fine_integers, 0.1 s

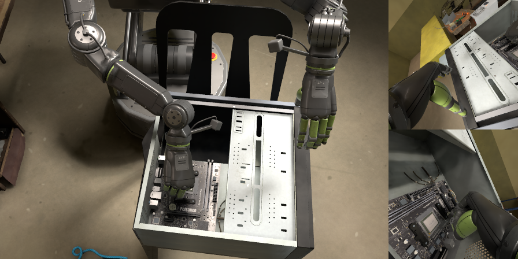R 624 111 504, 15 -23 -96, 95 30 8, 0, tips 21 44 80, 18 48 125, 6 44 74, -10 40 66, -22 38 60. L 509 404 687, 0 0 -100, -100 0 0, 96, tips 15 12 123, 21 -106 124, 4 -106 125, -13 -107 122, -28 -104 102. Camera 968 183 1428, -50 -4 -87, -5 100 -1
62414,11057,50412,17174,23081,-1367,0,2114,4449,8032,1763,4787,12460,596,4370,7439,-1002,4049,6648,-2213,3842,5952,50942,40368,68683,22199,-22189,-3,9600,1503,1196,12310,2112,-10563,12425,396,-10617,12530,-1256,-10691,12154,-2816,-10437,10222

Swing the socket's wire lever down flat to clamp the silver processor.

62365,10985,49856,17115,23012,-1513,0,2112,4464,8039,1723,4767,12479,594,4369,7430,-987,4008,6676,-2210,3843,5943,50936,40352,68691,22210,-22198,2,9600,1502,1194,12310,2112,-10562,12425,396,-10616,12531,-1257,-10692,12153,-2816,-10436,10223
